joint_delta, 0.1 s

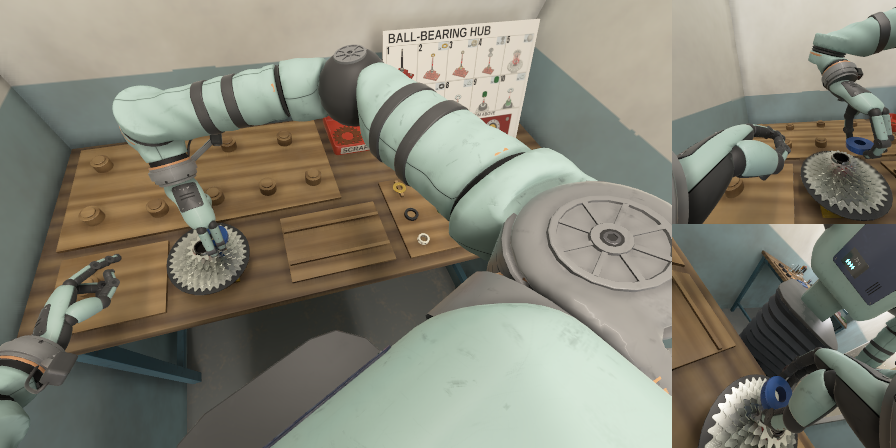R joints 85 28 -82 73 159 -112 -76, 416 -36 122, -1 0 -100, -99 15 1, 38, tips 12 14 104, 18 65 105, 3 65 105. L joints 0 25 -13 137 50 -70 66, 389 111 137, 17 -69 -71, -98 -5 -18, 0, tips 27 -66 80, 24 -92 102, 4 -34 54. Torso joints 282. Base. Camera 94 -43 578, 41 -34 -84, -58 -81 5

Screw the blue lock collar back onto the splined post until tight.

R534404477397542364416485t501514498i500489498m500496499 L499500500500500501499500t500500500i500501500m500500500 B500500500
